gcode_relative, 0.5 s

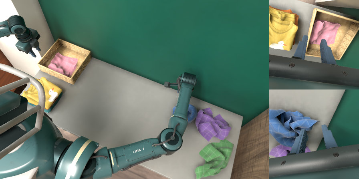R 590 -455 890, 17 -1 -99, 86 50 14, 36. L 458 301 1001, 10 3 -99, 100 0 10, 30. Base. Camera -14 -397 1911, 46 15 -88, 39 -92 5

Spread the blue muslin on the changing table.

T1 G91 G1 X5.0 Y-3.9 Z-12.1 A-2.9 B-2.0 C13.7 S36.2
